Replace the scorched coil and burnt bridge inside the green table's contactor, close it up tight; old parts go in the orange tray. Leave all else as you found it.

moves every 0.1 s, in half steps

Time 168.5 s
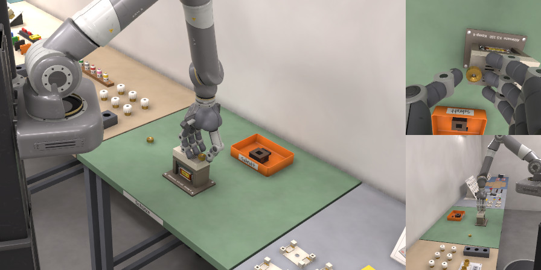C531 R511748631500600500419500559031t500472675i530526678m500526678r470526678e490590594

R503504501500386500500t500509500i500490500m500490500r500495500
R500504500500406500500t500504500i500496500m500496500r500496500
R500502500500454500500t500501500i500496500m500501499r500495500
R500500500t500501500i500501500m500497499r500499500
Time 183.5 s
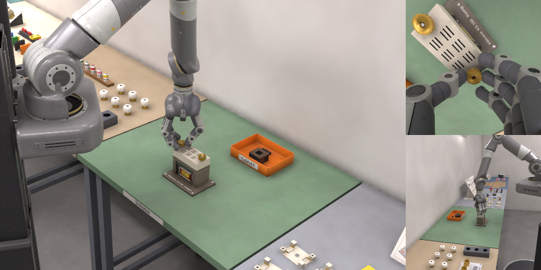C531 R494748649500600500401500511020t500478676i530515677m500521679r470515677e485591605

R499500498498616501500
R499502498500616500500
R498502501500616500500
R498500501500616500500
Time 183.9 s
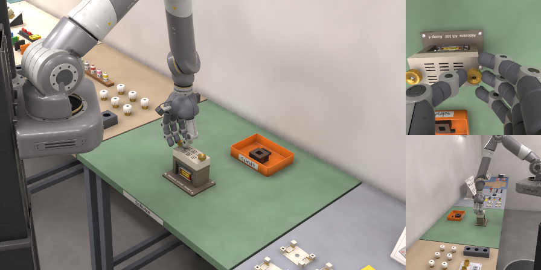C531 R494748649500600500447500585020t500478676i530515677m500522679r470515677e479589611

R498500501500616500500
R498502501500614500500
R499502503500614500500
R499500503500616500500
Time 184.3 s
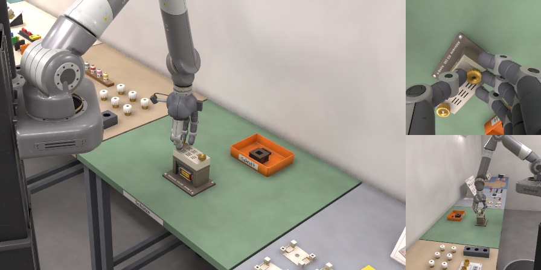C531 R494748649500600501533500594020t500478676i530515677m500522679r470515677e472588618

R501500502498616501500
R501502502498614501500e463504534
R501502502500614500500
R501500502499616498500
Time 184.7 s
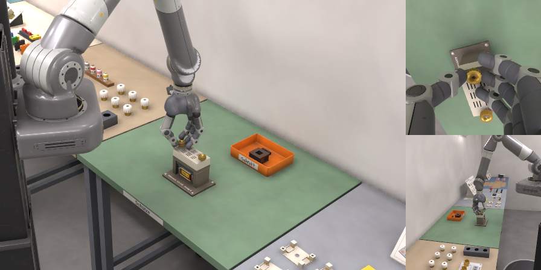C531 R494748649500600500594500533020t500478676i530515677m500522679r470515677e464588624

R503500501500614500500
R503502501500614500500
R503502501500616500500
R503500501500616500500
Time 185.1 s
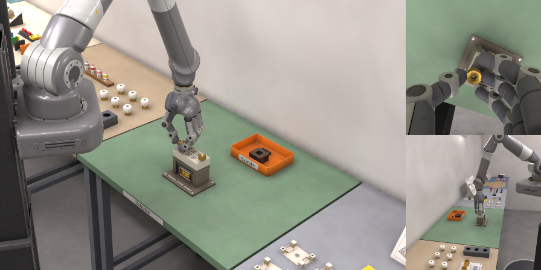C531 R494748650499600500584501447020t500478676i530515677m500522678r470515677e456590631

R502500499500614500500
R502502499499614498500
R502502499499616498500
R502500499500616500500t500505499m500494499
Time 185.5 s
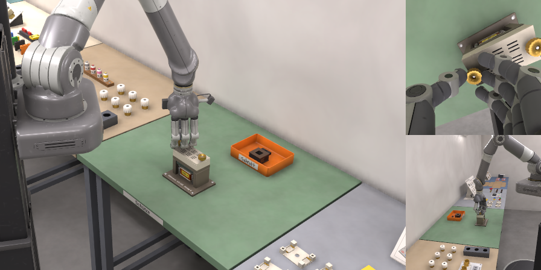C531 R494748650500600500511500401020t500478676i530515677m500522679r470515677e447593638

R501502497500614500500t500501500m500499500
R502500499500570500500t500498500i500502500m500501500r500502500
R498498501500478500500t500497500i500503500m500502500r500503500
R497496499500408500500t500496499i500505500m500503499r500505500
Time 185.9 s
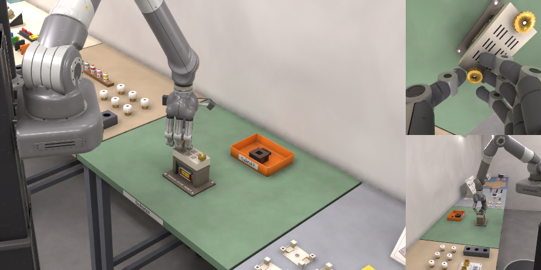C531 R494748650500600500492500400025t500476676i530517677m500525679r470517677e442596641

R497496499500384500500t500494499i500508500m500505499r500509500
R497498499500382500500t500495500i500508501r500508501
R498498501500384500500i500506501m500501500r500506501
R500498500500384500500i500504501r500504501
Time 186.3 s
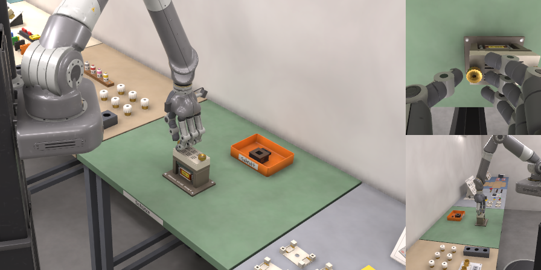C531 R494748650500600500573500432034t500471676i530525678m500528678r470525678e452590634

R499498498500384500500
R499500498500386500500
R499500498500386500500
R499500498500384500500
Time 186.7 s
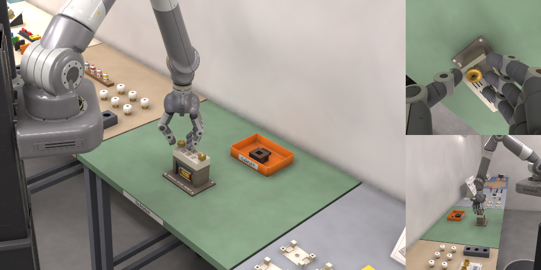C531 R494748649500600500599499515033t500471676i530527678m500527678r470527678e460588627

R501500497498386501500
R502500499498386501500
R500498500501386502500
R501498497501384502500
